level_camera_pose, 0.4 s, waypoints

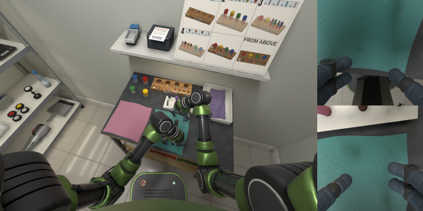R 131 719 380, 1 100 0, 95 -1 -31, 46, tips 0 -32 146, 12 31 147, -12 31 146. L 76 719 216, -2 100 1, 96 2 -28, 46, tips 0 32 146, 12 -31 147, -12 -31 147. Base. Head 0 57. Camera 787, 0 84 54, 100 0 0
R533680345501600500595499469046t500500500i500500500m500500500 L519680304498600501596502472046t500500500i500500500m500500500 B500500500 E500500

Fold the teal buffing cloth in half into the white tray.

L519680304498600501596502472047 B513548499
